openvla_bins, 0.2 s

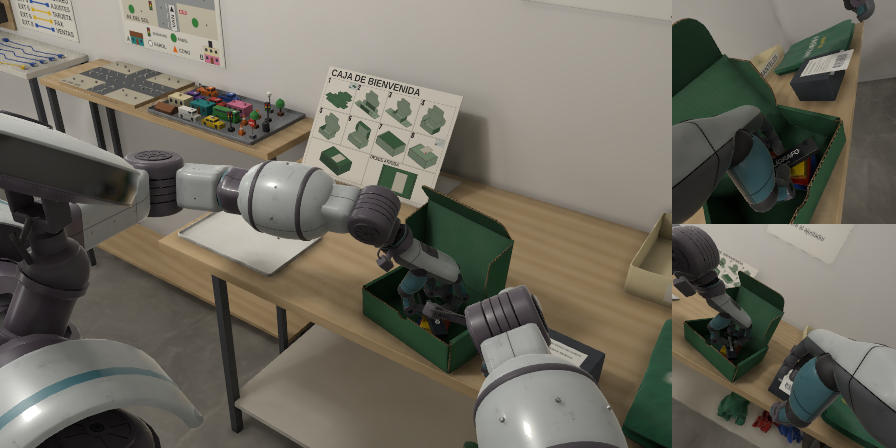R 257 200 1069, 2 70 72, 53 -62 58, 49, tips 21 23 153, 29 93 155, 5 93 155. L 188 175 1332, 1 85 52, -99 8 -11, 9, tips 24 -38 133, 26 -78 135, 9 -56 78. Base. Camera 898, -1 -85 -52

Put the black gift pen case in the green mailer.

128 128 128 128 128 128 105 128 128 128 128 128 128 128 128 128 128 132 130 128 128 128 0 128 128 128 128 128 128 128 128 128 128 128 128
